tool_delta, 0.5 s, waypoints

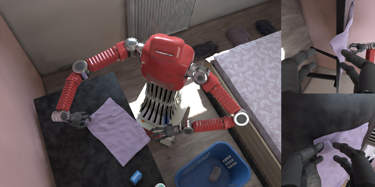R -338 1573 623, 48 85 22, 60 -50 62, 21, tips 18 -19 147, 18 18 147, -18 20 147, -18 -20 146. L 115 1636 551, -92 38 -9, -38 -93 -4, 60, tips 18 38 147, 18 -38 147, -18 -38 147, -18 38 147. Camera 2355, 1 88 47, 100 -2 0

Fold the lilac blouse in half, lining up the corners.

R500493500500500500480t500510500i500489499m500491500r500509500 L500500500t500500500i500500500m500500500r500500500
